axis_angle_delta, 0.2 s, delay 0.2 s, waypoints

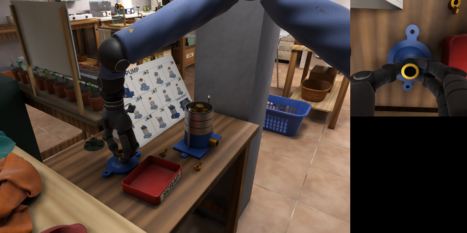R 683 -726 52, 0 0 -100, -62 78 0, 20, tips 0 -22 176, 15 21 177, -15 19 177. Base. Camera 682 -1 554, -23 -86 -46, -97 26 -1

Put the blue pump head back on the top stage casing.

position: -0.1 -0.1 1.4; rotation: -0.26 -0.10 -0.96 0.1; gripper: 0.5; thumb: 0.0 2.6 -1.2; index: 0.0 -2.0 -0.8; middle: 0.0 -1.9 -0.7
base: 0.0 0.0 0.0
